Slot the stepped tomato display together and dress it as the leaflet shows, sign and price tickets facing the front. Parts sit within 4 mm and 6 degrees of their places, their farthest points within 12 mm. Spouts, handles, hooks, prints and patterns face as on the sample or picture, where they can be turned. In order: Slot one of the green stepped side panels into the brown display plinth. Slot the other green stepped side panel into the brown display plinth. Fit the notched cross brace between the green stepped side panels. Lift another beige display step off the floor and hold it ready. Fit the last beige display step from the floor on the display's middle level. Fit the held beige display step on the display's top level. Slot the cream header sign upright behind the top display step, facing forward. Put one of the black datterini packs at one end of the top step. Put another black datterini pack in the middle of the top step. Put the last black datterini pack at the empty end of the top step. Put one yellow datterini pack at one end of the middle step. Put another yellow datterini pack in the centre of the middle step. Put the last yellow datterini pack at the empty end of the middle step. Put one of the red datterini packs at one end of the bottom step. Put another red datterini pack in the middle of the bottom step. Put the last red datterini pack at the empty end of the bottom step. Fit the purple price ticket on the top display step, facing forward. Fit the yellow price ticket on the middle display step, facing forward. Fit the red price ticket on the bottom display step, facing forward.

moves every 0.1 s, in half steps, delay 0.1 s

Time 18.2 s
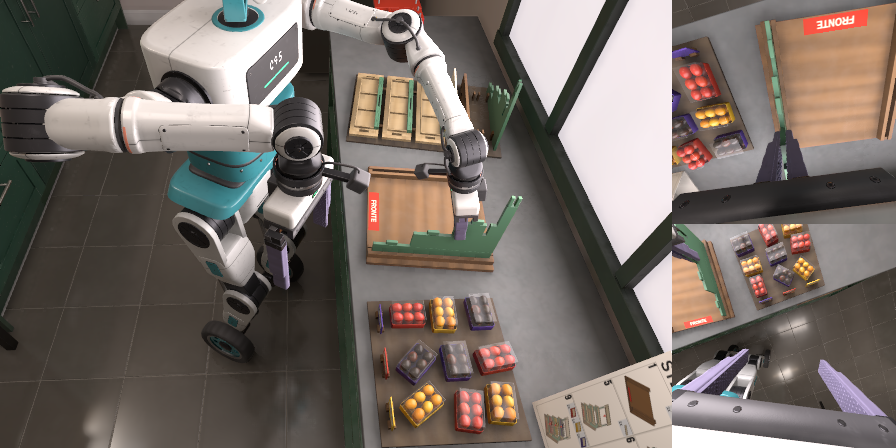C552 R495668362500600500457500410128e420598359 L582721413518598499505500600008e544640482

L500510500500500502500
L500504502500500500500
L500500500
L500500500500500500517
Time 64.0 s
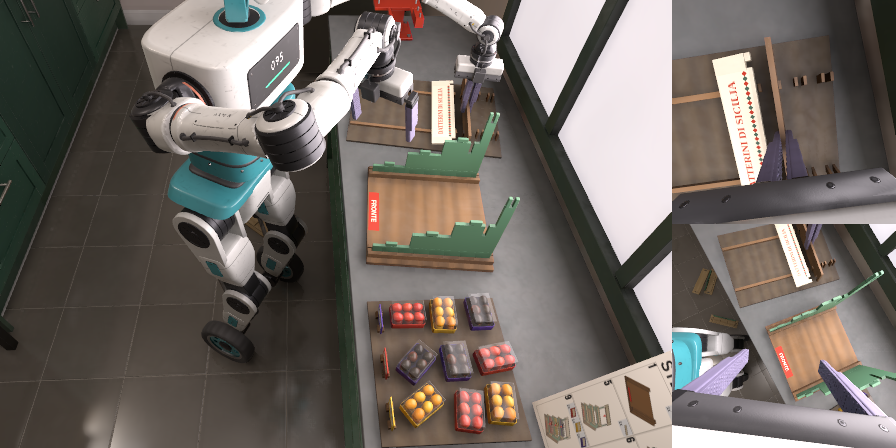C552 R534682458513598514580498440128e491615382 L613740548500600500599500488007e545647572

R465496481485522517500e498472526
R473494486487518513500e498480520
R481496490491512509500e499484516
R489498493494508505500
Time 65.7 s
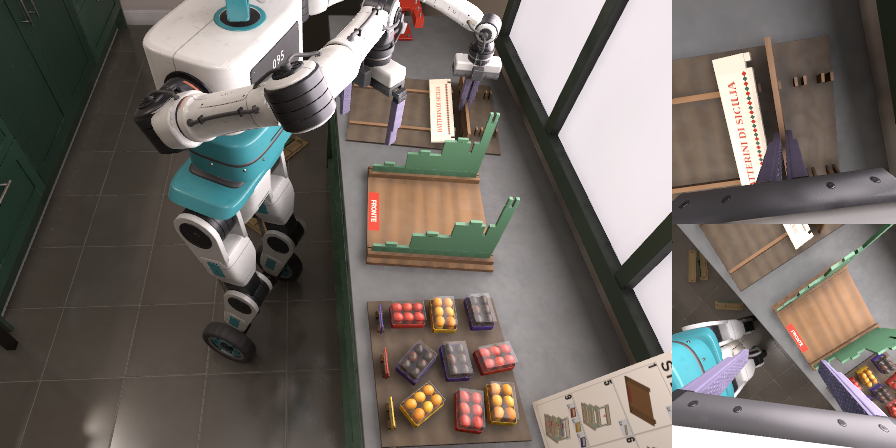C552 R527681459500600500572500430128e495610391 L611740551500600500600500490007e543648573

R501500504 L514500469500506498500 B500500518
R499500506500498500500 L515500466500506498500 B500500519
R499500506 L516500464500508498500 B500500520
L519500461500508498500 B500500521
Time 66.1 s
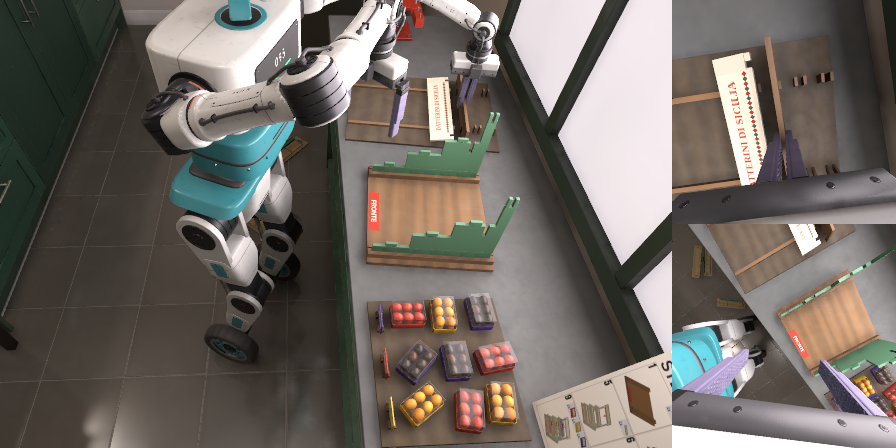C552 R528681465500600500577500436128e500610395 L610740554500600500600500492007e542648573

R502500502500498500500 L520500457500508498500 B500500522
R502500502 L522500453500510498500 B500500523
L522500454500510498500 B500500523
R500498502 L521500454499508498500 B500500523
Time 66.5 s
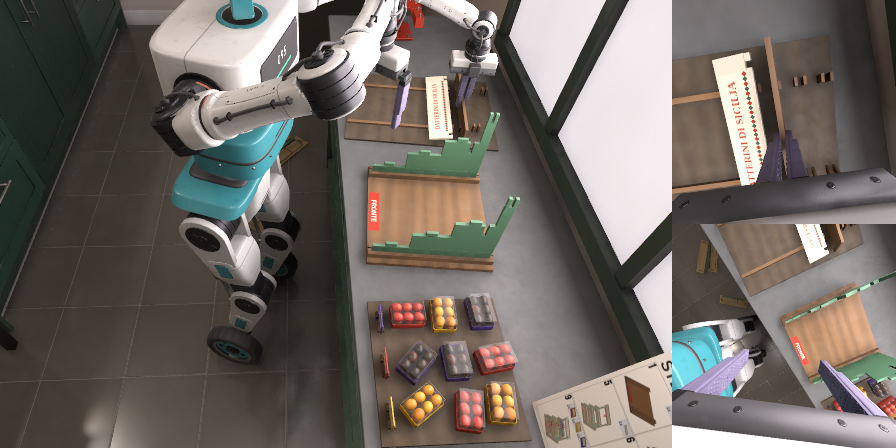C552 R529681471500600500581500442128e506610400 L610740555500600500600500492007e540650572

L523500452499510498500 B500500523
R500500500 L524500451499510498500 B500500522
L523500451499510498500 B500500521
R499500497 L524500451499510497500 B500500520
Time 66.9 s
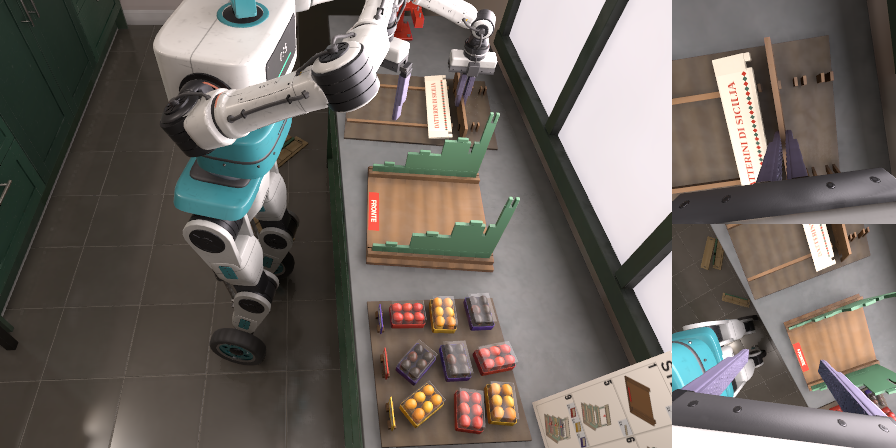C552 R529681477500600500585500448128e512610404 L609740556500600500600500493007e538651570

R499500497 L522500453499508497500 B500500519
R501500496500502500500 L523500453499508497500 B500500517
R501500496 L521500454499508497500 B500500516
R500500496 L520500458499508497500 B500500514
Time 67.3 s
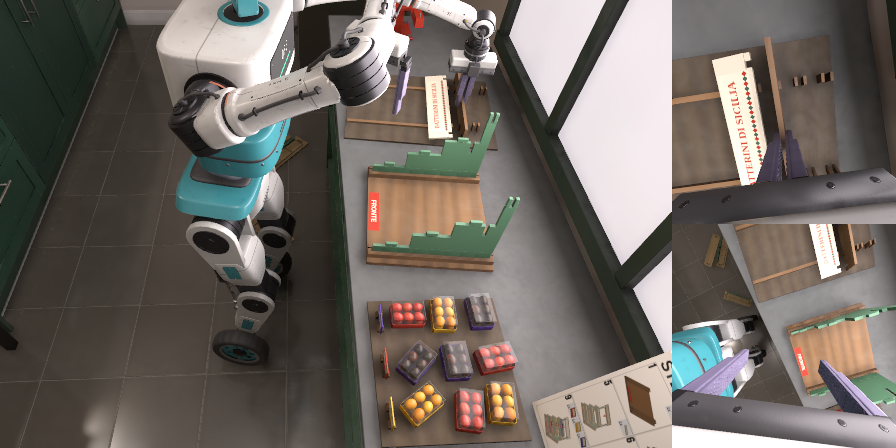C552 R529681481500600500588500452128e515610408 L610740555500600500600500492007e537653565

R500500496500502500500 L518500466499506497500 B500500512
R500500494 L515500467499506497500 B500500509
R500500494 L514500471 B500500507
R501500494500502500500 L513500475501504498500 B500500505
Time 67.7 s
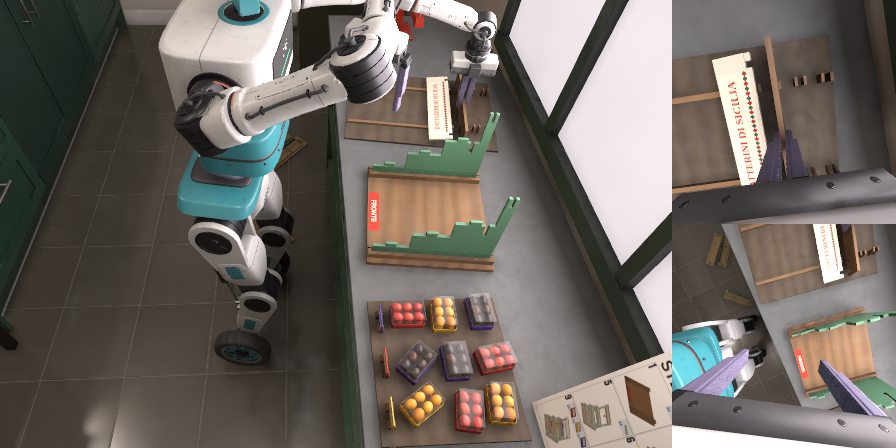C552 R529681483500600500589500453128e517610409 L610740553500600500600500490007e537655561

R501500494 L512500483
R501500494500502500500 L509500489499502497500
R501500494 L507500490
R500500496500502500500 L507500490
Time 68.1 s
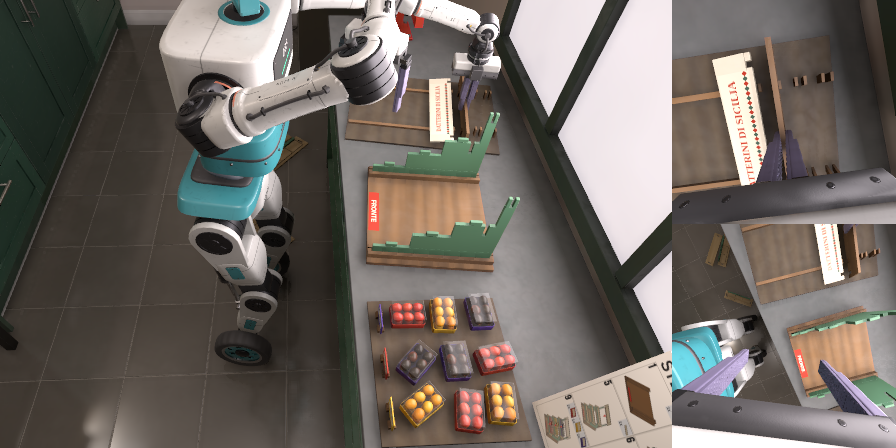C552 R529681482500600500588500453128e518610408 L611740551500600500599500489007e538656557

hold
hold
R501500503 L500500500500500500500
R507504510503502499500
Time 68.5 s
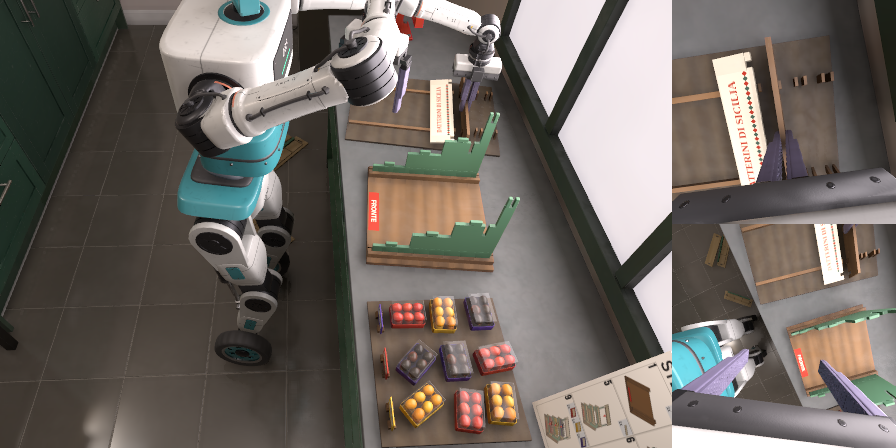C552 R529681481500600500588500452128e518610408 L612740550500600500599500488007e538656556

R515512520508504497460
R530520537517508496460
R545528552522512494460
R556534566527516494460
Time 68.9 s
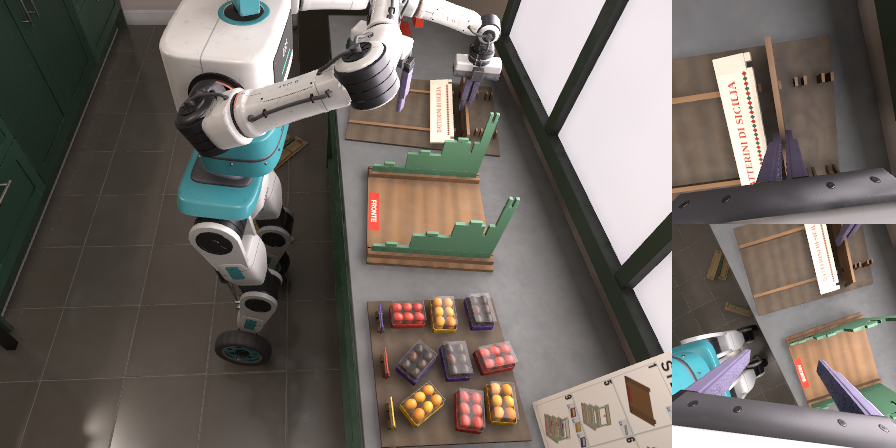C552 R536685489503599510585503447101e520614408 L612740550500600500599500488007e538656556

R562538577532518492460e518536510
R565540581534518491460e517538512
R566538579534518491460e517544512
R568538580534518491460e515546515
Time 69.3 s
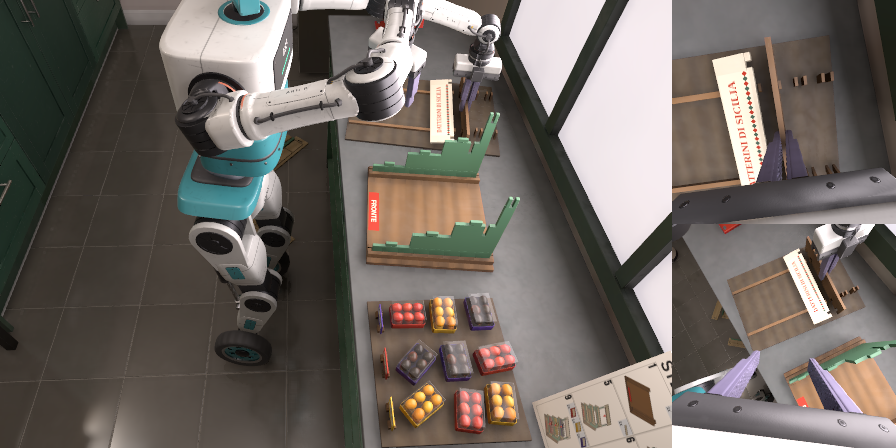C552 R550694506511594533577513438088e524623412 L612740550500600500599500488007e538656556

R568538580534518491500
R566538579534518491460
R567540577534518491460
R565544576533518490460
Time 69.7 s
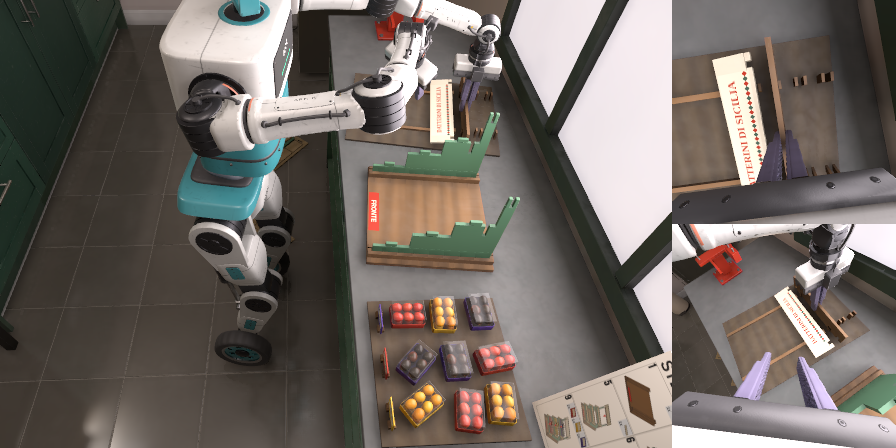C552 R565703524522582553569525433048e527635417 L612740550500600500599500488007e538656556

R561548570531518489460e506556542
R553556563528516490464e501558538
R547564551525512493500e498562540
R534570537518508495500e494564534
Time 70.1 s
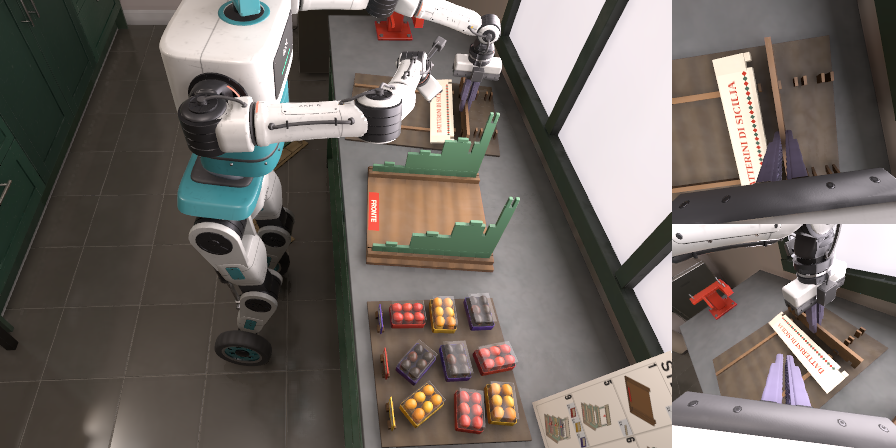C552 R577715537532568565563536431006e527649426 L612740550500600500599500488007e538656556

R520576524511506496500e492564529
R510578513505504498500e490558524
R505572504503502499500e489548519
R503556499
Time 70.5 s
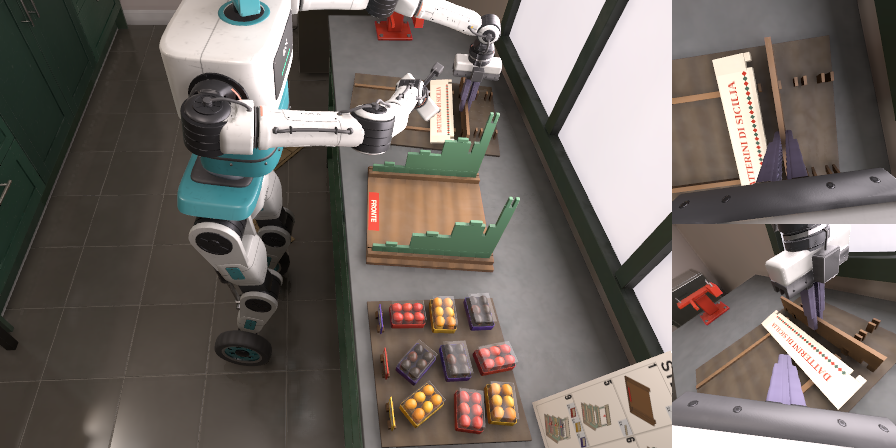C552 R579732541535564568562538431000e525661432 L612740550500600500599500488007e538656556

R503538499
R500520500
R500508500
hold
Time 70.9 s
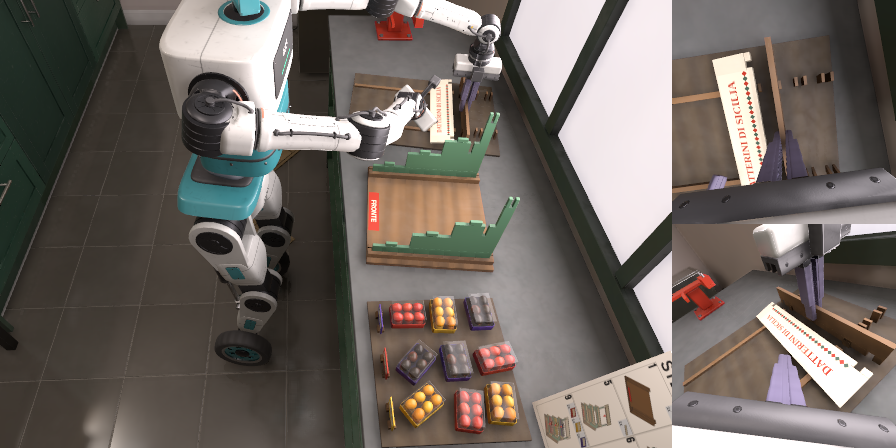C552 R580737541535564568562538431000e524665433 L612740550500600500599500488007e538656556

hold
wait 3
R499500502e497508497
Re495524491
Re490538487
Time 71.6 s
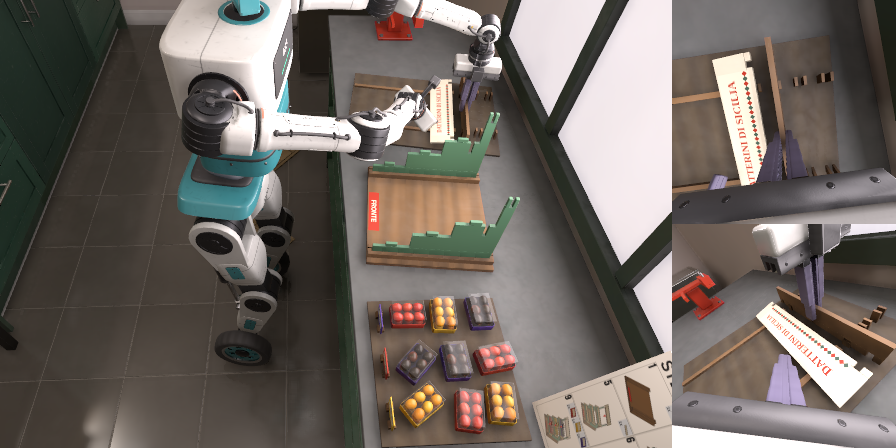C552 R579737541535564568562538431000e524668432 L612740550500600500599500488007e538656556

Re488540488
Re488538493
Re486538496
R500502500e487532499
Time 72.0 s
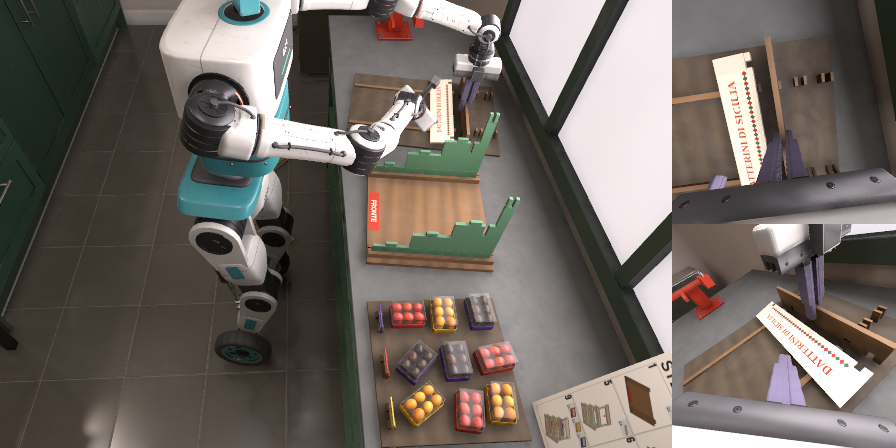C552 R579738541535564568562538431000e521677431 L612740550500600500599500488007e538656556

R499508502
R498514504
R495518507
R495522507
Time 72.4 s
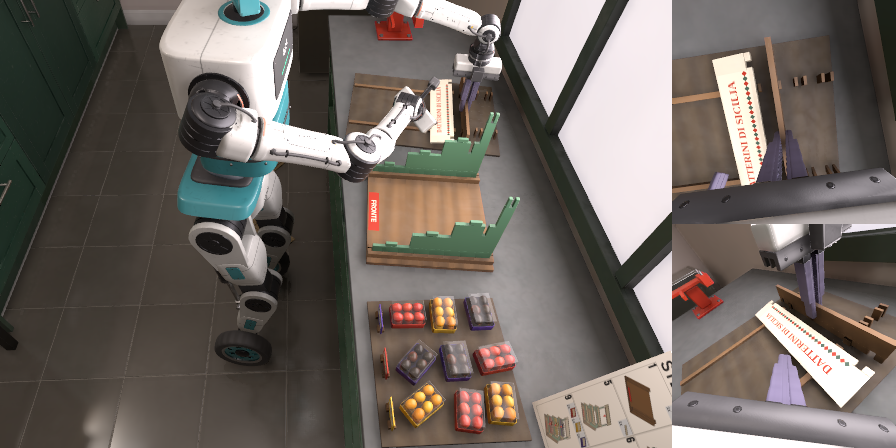C552 R579740541535564568562538431000e519680432 L612740550500600500599500488007e538656556

R497520507
R499516506
R500514504
R501512503
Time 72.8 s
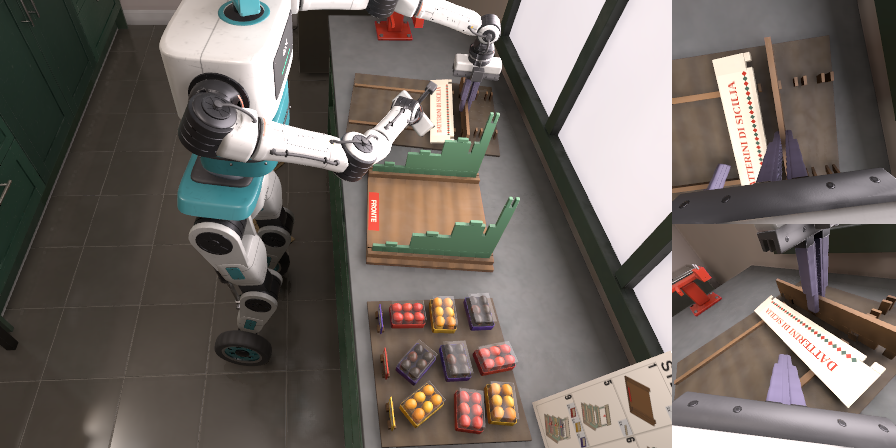C552 R579743543535564568562538432000e518681434 L611740550500600500599500488007e538656556

hold
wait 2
L501498498
L501494498
L501490498
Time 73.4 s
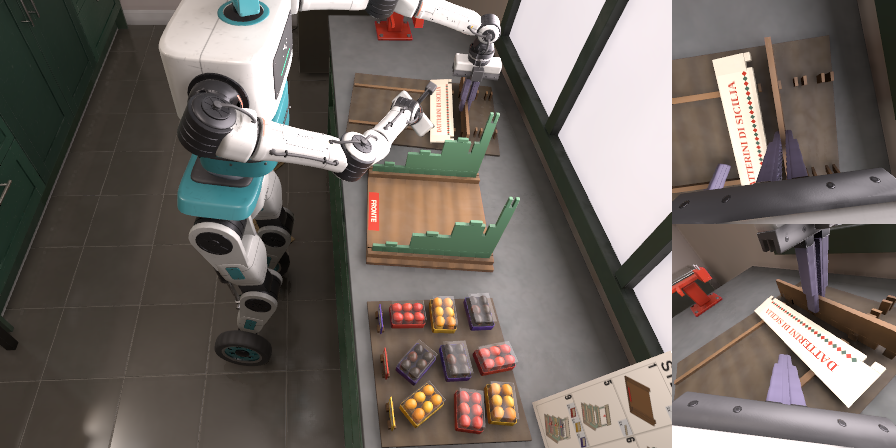C552 R579743543535564568562539432000e518681434 L611740550500600500599500488007e538656556

L502486496
R502514501 L500482496
L501478494
hold
